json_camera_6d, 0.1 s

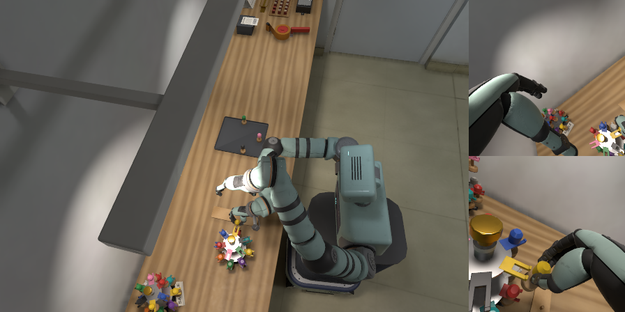R 13 280 1305, -7 70 71, -89 -37 27, 15, tips 13 25 104, 18 53 106, 4 53 105. L 8 108 926, 6 49 87, 99 7 -10, 81, tips 13 10 103, 18 -89 104, 3 -90 105. Base. Camera 1498, -6 -49 -87
{"right": {"position": [0.013, 0.280, 1.305], "rotation": [-0.448, 0.615, -0.650, -0.891, -0.367, 0.267], "gripper": 0.015, "thumb": [0.013, 0.025, 0.104], "index": [0.018, 0.053, 0.106], "middle": [0.004, 0.053, 0.105]}, "left": {"position": [0.008, 0.108, 0.926], "rotation": [0.113, -0.867, 0.485, 0.992, 0.070, -0.105], "gripper": 0.081, "thumb": [0.013, 0.010, 0.103], "index": [0.018, -0.089, 0.104], "middle": [0.003, -0.090, 0.105]}, "base": [0.000, 0.000, 0.000]}

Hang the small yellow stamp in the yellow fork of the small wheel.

{"right": {"position": [0.012, 0.283, 1.305], "rotation": [-0.441, 0.624, -0.645, -0.895, -0.360, 0.263], "gripper": 0.001, "thumb": [0.014, 0.037, 0.102], "index": [0.017, 0.045, 0.103], "middle": [0.003, 0.050, 0.104]}, "left": {"position": [0.008, 0.108, 0.926], "rotation": [0.113, -0.867, 0.485, 0.992, 0.070, -0.105], "gripper": 0.081, "thumb": [0.013, 0.010, 0.103], "index": [0.018, -0.089, 0.104], "middle": [0.003, -0.090, 0.105]}, "base": [0.000, 0.000, 0.000]}
